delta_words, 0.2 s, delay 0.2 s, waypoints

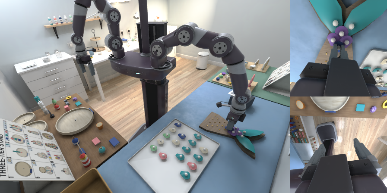R -434 389 885, 0 100 0, -83 0 56, 94. L 451 647 547, 1 100 -1, -73 0 -69, 12. Base. Camera 1489, -4 58 81, 100 8 0

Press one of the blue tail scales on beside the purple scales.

R left 1 away 1 L left 2 down 13 away 1 tipaway 0 close 12 B500500499
